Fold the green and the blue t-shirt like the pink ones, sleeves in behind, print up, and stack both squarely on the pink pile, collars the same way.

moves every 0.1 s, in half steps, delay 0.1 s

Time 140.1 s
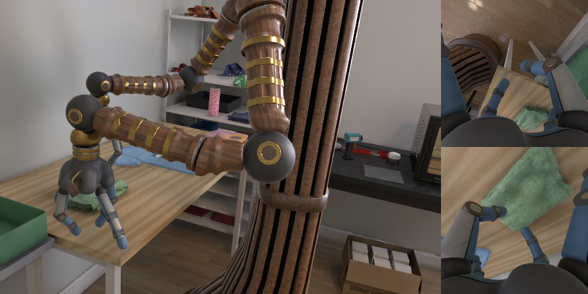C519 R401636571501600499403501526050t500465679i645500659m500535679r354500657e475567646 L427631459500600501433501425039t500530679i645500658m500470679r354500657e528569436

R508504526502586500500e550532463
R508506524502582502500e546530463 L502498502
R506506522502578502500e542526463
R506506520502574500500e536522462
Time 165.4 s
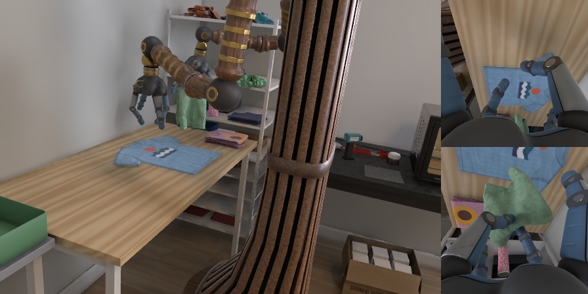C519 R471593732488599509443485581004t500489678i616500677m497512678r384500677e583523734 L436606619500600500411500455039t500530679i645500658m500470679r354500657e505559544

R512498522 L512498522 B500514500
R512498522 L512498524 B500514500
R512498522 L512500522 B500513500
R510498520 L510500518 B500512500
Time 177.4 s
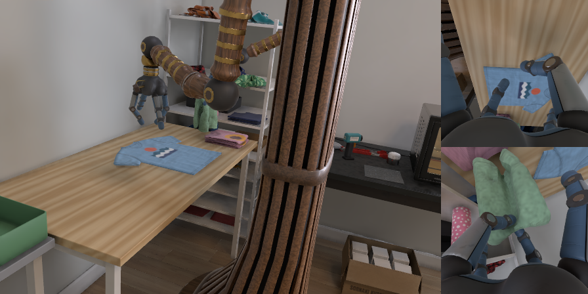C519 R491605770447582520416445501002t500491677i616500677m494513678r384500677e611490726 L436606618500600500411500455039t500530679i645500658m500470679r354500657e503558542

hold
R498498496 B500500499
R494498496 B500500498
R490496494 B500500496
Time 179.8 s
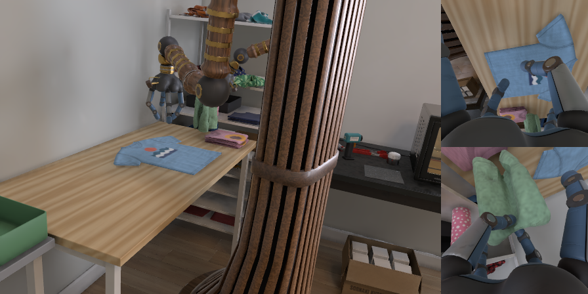C519 R491605770447582520416445501002t500491677i616500677m494513678r384500677e615496726 L449606643500600500403500477039t500530679i645500658m500470679r354500657e496559553

R438496477502490500500 B500500476
R438496477500490500500 B500500476
R436496477500490500500 B500500476
R436498475500490500500 B500500476
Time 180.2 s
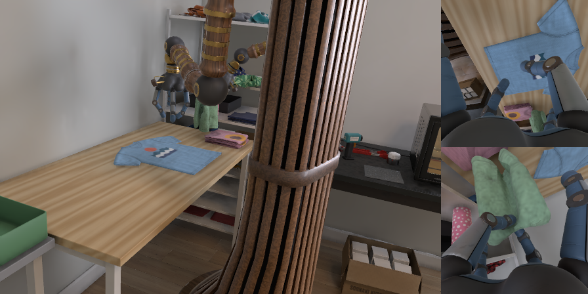C519 R491605770446582521416445501002t500491677i616500677m494513678r384500677e616498725 L454606651500600500401500485039t500530679i645500658m500470679r354500657e494559557

R436496477500492500500 B500500476
R438496477502492502500 B500500476
R440498475502490502500 B500500476
R440498477500490500500 B500500477
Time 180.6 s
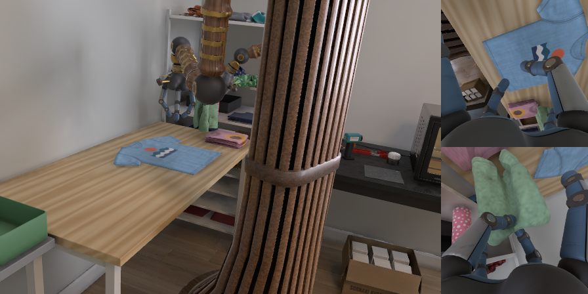C519 R491605770446582521416445501002t500491677i616500677m494513678r384500677e617500724 L459606657500600500400500491039t500530679i645500658m500470679r354500657e493559561

R440496479500492500500e446494525 B500500477
R440496479500492500500e448496521 B500500478
R444496479500492500500e452500517 B500500479
R446498477502492500500 B500500479
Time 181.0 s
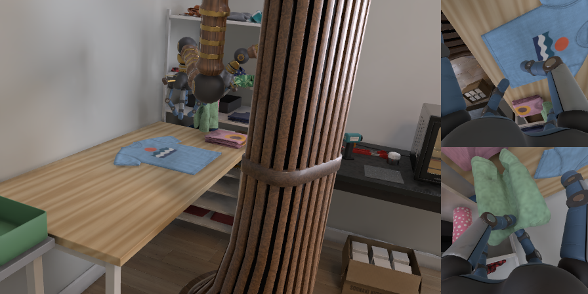C519 R491605770447582521416445502002t500491677i616500677m494513678r384500677e617500724 L465606663500600499400500498039t500530679i645500658m500470679r354500657e492558565

R448498479502492500500 B500500480
R450496481500492502500 B500500481
R452496481500492502500 B500500482
R456496483500492500500 B500500482
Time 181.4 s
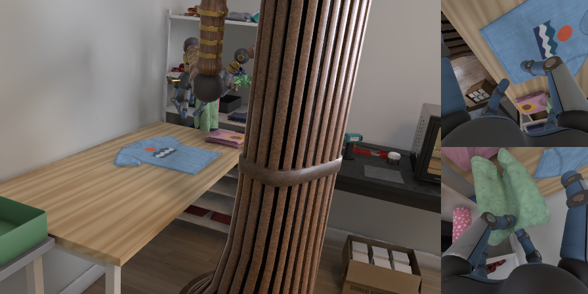C519 R491605770446582521417445502002t500491677i616500677m494513678r384500677e617501723 L471606668500600500400500505039t500530679i645500658m500470679r354500657e491558568

R458496483500494500500 B500500484
R460498486502494500500 B500500485
R462498486502494500500 B500500486
R468496488500496500500 B500500487
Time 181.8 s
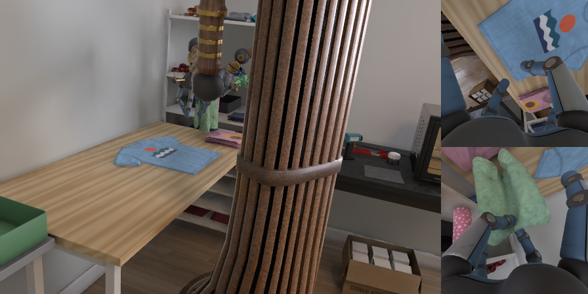C519 R492605770447582521416445501002t500491677i616500677m494513678r384500677e617501722 L476606672500600500400500510039t500530679i645500658m500470679r354500657e491558571

R470496486500496500500e472494512 B500500489
R474496488 B500500491
R478498490500496500500 B500500492
R482498492 B500500493
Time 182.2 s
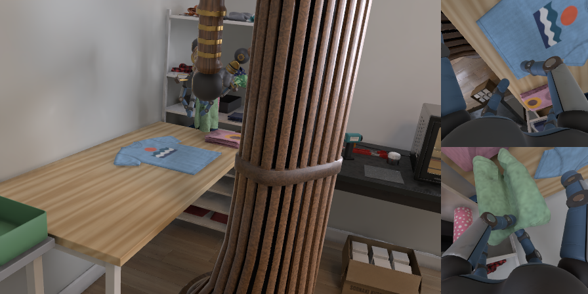C519 R492605770447582521416445502002t500491677i616500677m494513678r384500677e617501721 L479606675500600500401500513039t500530679i645500658m500470679r354500657e491558573

R484496494 B500500494
R488496494502498500500 B500500495
R494498494
hold
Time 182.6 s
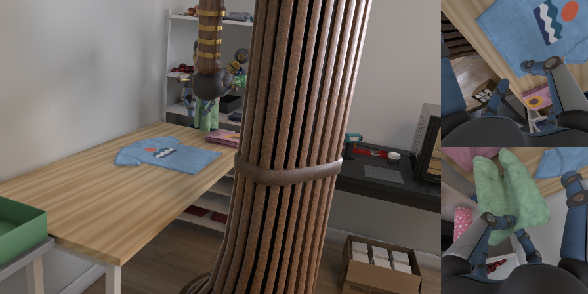C519 R492605770447582521416445501002t500491677i616500677m494513678r384500677e617501721 L480606676500600500401500515039t500530679i645500658m500470679r354500657e491558574

R498498496
hold
hold
hold
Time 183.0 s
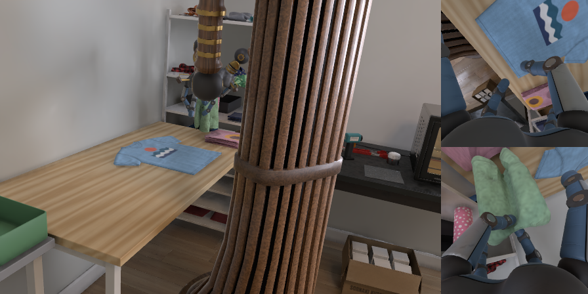C519 R492605770447582521416445501002t500491677i616500677m494513678r384500677e617501721 L480606676500600500401500515039t500530679i645500658m500470679r354500657e491558574

hold
hold
hold
hold
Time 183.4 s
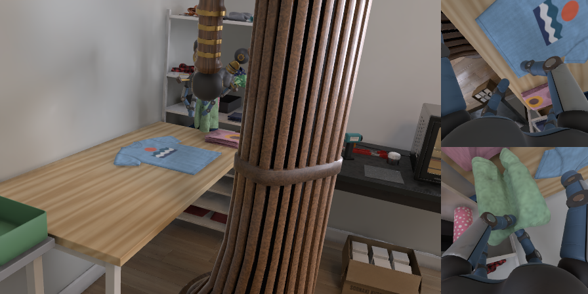C519 R492605770447582521416445501002t500491677i616500677m494513678r384500677e617501721 L480606676500600500401500515039t500530679i645500658m500470679r354500657e491558574

hold
hold
hold
hold
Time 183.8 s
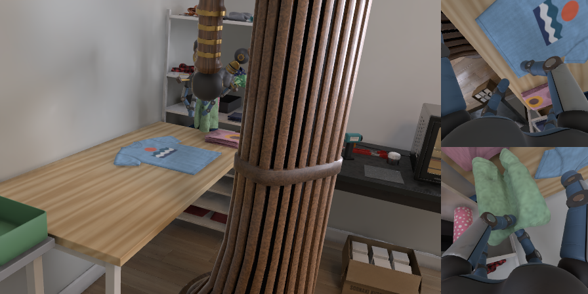C519 R492605770447582521416445501002t500491677i616500677m494513678r384500677e617501721 L480606676500600500401500515039t500530679i645500658m500470679r354500657e491558574

hold
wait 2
R490498500 L498498496500496500500
R482498504502500502500 L496498494500492500500
R476500506 L494500492500488500500
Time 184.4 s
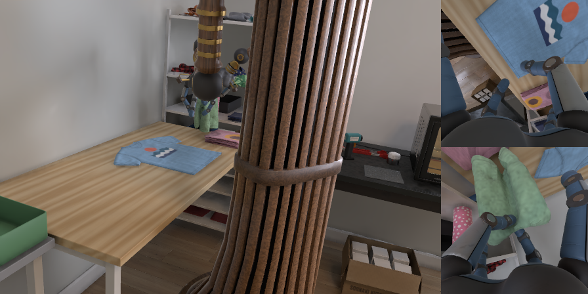C519 R490605771447582521416445501002t500491677i616500677m494513678r384500677e616501721 L480606676500600499401500513039t500530679i645500658m500470679r354500657e491558574

R474500508500500502500 L492500492500488500500
R474500508502500502500 L492500492500488500500
R474504508502500504500 L492500492500486500500
R474510506 L494498492502484500500
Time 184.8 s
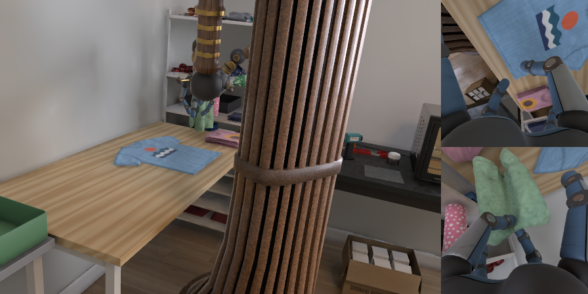C519 R485606773445581522417444501002t500491677i616500677m494513678r384500677e611502722 L479606675500600499400500503039t500530679i645500658m500470679r354500657e490558574

R474512508502500502500 L494498492502484500500
R474518508 L492500492500484500500
R476522506502500504500 L492500492500484500500
R484526502502500504500 L492498492500484500500
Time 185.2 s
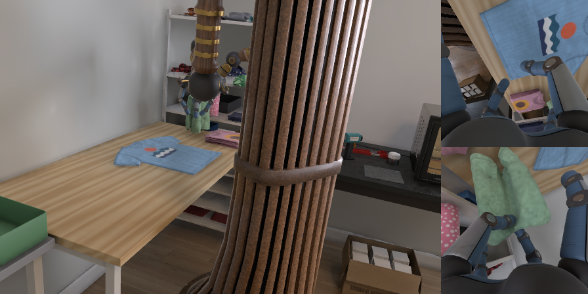C519 R479610775444580522418442500002t500491677i616500677m494513678r384500677e604504722 L477606674500600500400500490039t500530679i645500658m500470679r354500657e488559572

R492528500502500504500 L492498492500484500500
R502528496502500504500e482512496 L490498490500484500500
R510528492 L490500490500484500500
R518526488502500502500 L492500492500484500500
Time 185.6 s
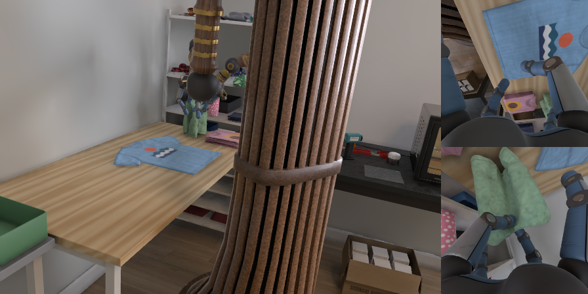C519 R478616776442578522420440500002t500491677i616500677m494513678r384500677e599507720 L476606673500600500402500480039t500530679i645500658m500470679r354500657e487559571

R524524486502500504500 L492500492500484500500
R528520486502500504500 L492498492500484500500
R530516486 L492498492502484500500
R528514484502500502500 L494500492502484500500
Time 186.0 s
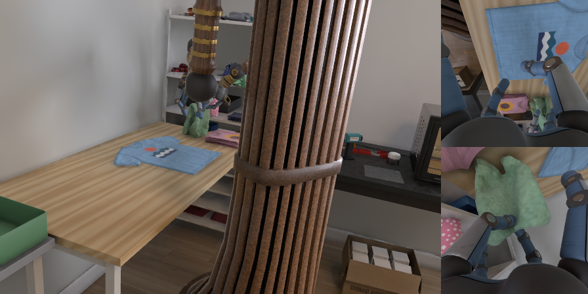C519 R482621774440576523421438499002t500491677i616500677m494513678r384500677e603511718 L474606671500600500406499467039t500530679i645500658m500470679r354500657e485559570

R526510486 L492500492500486500500
R522508486500498502500 L492500492500488500500
R520506488500498502500 L494500492500488500500
R520506490502500502500 L494500494500488500500
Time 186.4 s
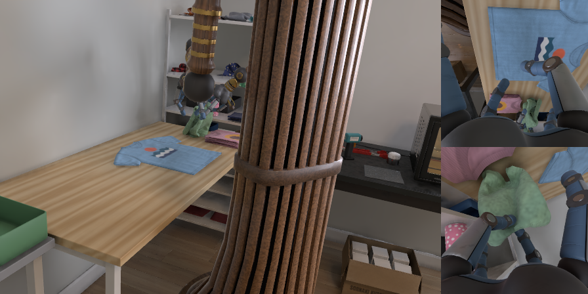C519 R489625772438575523422437498002t500491677i616500677m494513678r384500677e608512715 L472606670499600500410499456039t500530679i645500658m500470679r354500657e484559569

R516504490 L496498494500490500500
R510500490500500502500 L498498494
hold
R500498496
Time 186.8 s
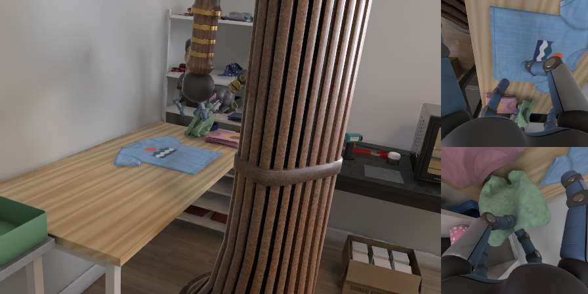C519 R492626771437574524423436498002t500491677i616500677m494513678r384500677e612514714 L472606670499600500413499451039t500530679i645500658m500470679r354500657e483559568

hold
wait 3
L498498496
hold
hold
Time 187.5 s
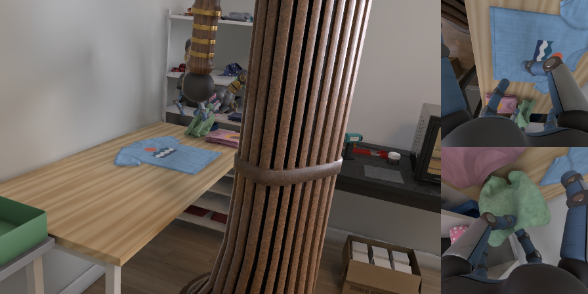C519 R492626771437574523423436498002t500491677i616500677m494513678r384500677e612513714 L471606670499600500413499451039t500530679i645500658m500470679r354500657e483559568

L500500496
hold
R504498494
R512498490502500502500
R520498488
R524498486502500502500
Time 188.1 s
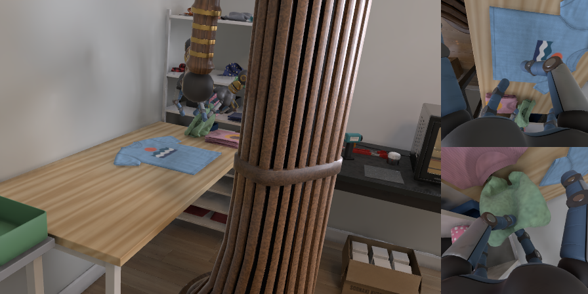C519 R493626770437574524423436498002t500491677i616500677m494513678r384500677e613514713 L471606670499600500413499451039t500530679i645500658m500470679r354500657e483559568

R528498486502500504500
R528500484
R530500484500500504500
R530502484500500504500
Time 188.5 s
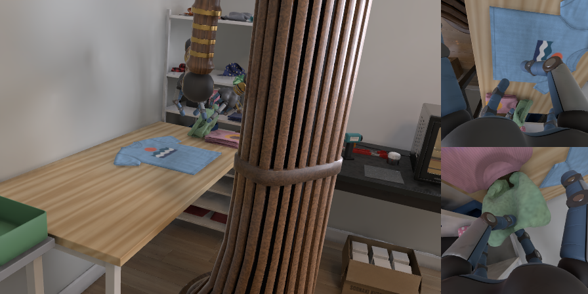C519 R498626768436572525425434497002t500491677i616500677m494513678r384500677e620515710 L471606670499600500413499451039t500530679i645500658m500470679r354500657e483559568

R530502484502500504500
R530506482502500504500m506468477
R528506484502500504500
R528506486502500504500
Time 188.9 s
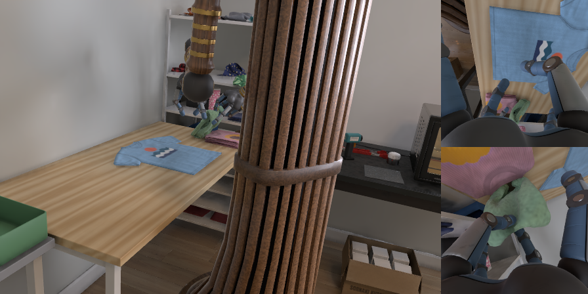C519 R506628765433570525427432496002t500491677i616500677m494513678r384500677e626515707 L471606670499600500413499451039t500530679i645500658m500470679r354500657e483559568

R526506486
R526508486500498502500
R522508486500498504500
R520506490502500504500
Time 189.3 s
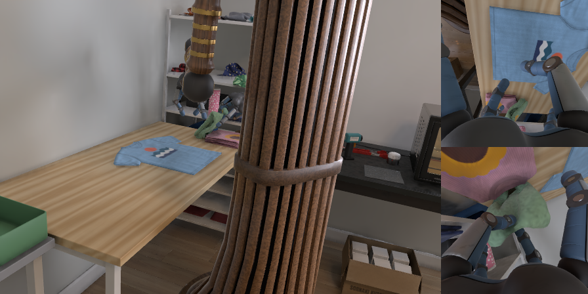C519 R512630763432568526429430496002t500491677i616500677m494513678r384500677e629513708 L471606670499600500413499451039t500530679i645500658m500470679r354500657e483559568

R514502490
hold
hold
R498498496
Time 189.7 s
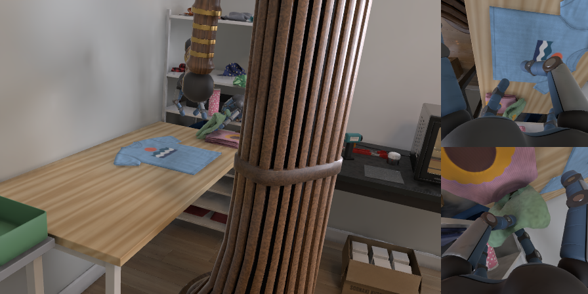C519 R515631762430567526430429495002t500491677i616500677m494513678r384500677e631512708 L471606670499600500413499451039t500530679i645500658m500470679r354500657e483559568

hold
hold
hold
hold
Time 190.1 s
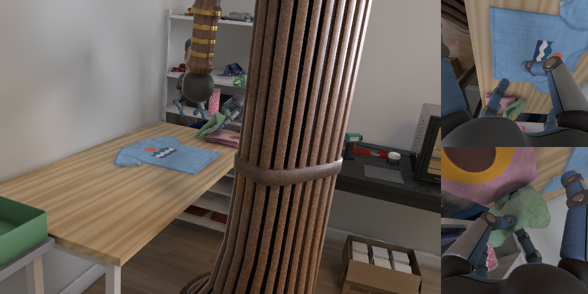C519 R515631762430567526430429495002t500491677i616500677m494513678r384500677e631511708 L471606670499600500413499451039t500530679i645500658m500470679r354500657e483559568

R508498494
R516502490502500502500
R520504488502500504500
R522504486502500504500
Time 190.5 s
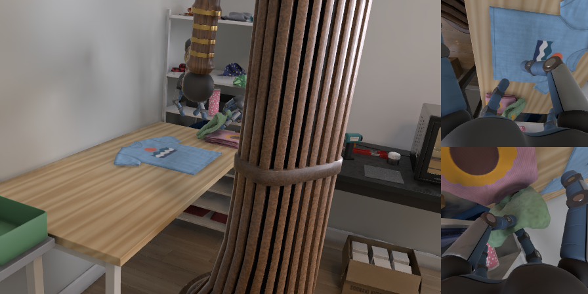C519 R518632761430566526431428495002t500491677i616500677m494513678r384500677e632511707 L471606670499600500413499451039t500530679i645500658m500470679r354500657e483559568

R524504488502500504500
R526506484502500504500
R528506486502500504500
R528508484502500504500
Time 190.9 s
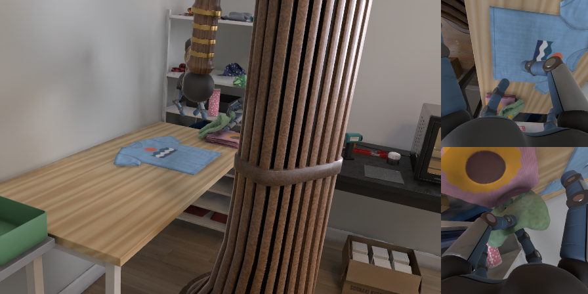C519 R523633759428564527433426494002t500492677i616500677m494513678r384500677e634510707 L471606670499600500413499451039t500530679i645500658m500470679r354500657e483559568

R526510486502500504500
R526510488502500504500
R526510488502500504500
R524510488502500504500
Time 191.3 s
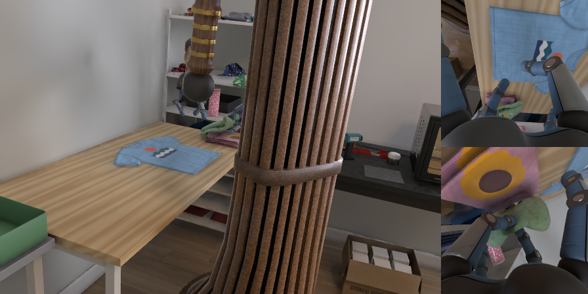C519 R528635757426561528435424493002t500492677i616500677m494513678r384500677e636509706 L471606670499600500413499451039t500530679i645500658m500470679r354500657e483559568

R522512488500500504500
R520510488500500504500
R518510490502500504500e502510490
R514508490e504514486
